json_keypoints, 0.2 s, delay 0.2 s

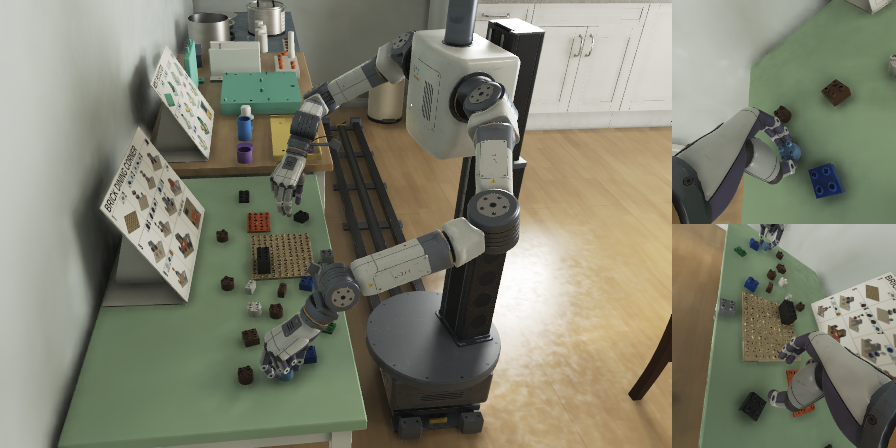R 474 -35 72, 1 0 -100, 67 74 1, 52, tips 15 14 124, 24 81 126, 6 81 125, -10 40 66, -22 39 60. L 623 500 23, 0 0 -100, -100 -1 0, 24, tips 15 -25 124, 23 -65 125, 6 -64 125, -10 -43 56, -22 -42 51. Base. Camera 807 1355 918, -27 -80 -53, -95 30 3
{"right": {"points": [473.0, -35.6, 192.1, 450.0, -61.9, 71.8, 498.0, -8.7, 72.3], "thumb": [15.2, 14.0, 124.5], "index": [23.8, 80.7, 125.6], "middle": [6.4, 80.5, 125.4], "ring": [-9.8, 40.5, 66.0], "little": [-21.6, 39.4, 59.5]}, "left": {"points": [623.3, 500.1, 142.6, 601.3, 500.0, 22.6, 645.3, 500.4, 22.6], "thumb": [15.3, -25.2, 124.1], "index": [23.4, -64.5, 124.9], "middle": [6.1, -63.9, 124.9], "ring": [-10.4, -43.1, 55.7], "little": [-22.0, -42.0, 50.5]}, "base": [0.0, 0.0, 0.000]}

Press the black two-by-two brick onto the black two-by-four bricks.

{"right": {"points": [439.7, -74.0, 167.2, 411.6, -97.3, 47.2, 468.4, -51.6, 47.2], "thumb": [15.3, 13.0, 124.5], "index": [23.7, 80.8, 125.7], "middle": [6.4, 81.0, 125.5], "ring": [-9.8, 40.5, 66.6], "little": [-21.5, 39.4, 60.1]}, "left": {"points": [623.6, 500.2, 141.3, 608.6, 500.3, 21.4, 638.0, 500.5, 21.3], "thumb": [16.3, -49.2, 117.1], "index": [22.0, -53.5, 121.1], "middle": [5.8, -52.1, 120.2], "ring": [-10.6, -43.5, 55.5], "little": [-21.5, -41.5, 50.9]}}
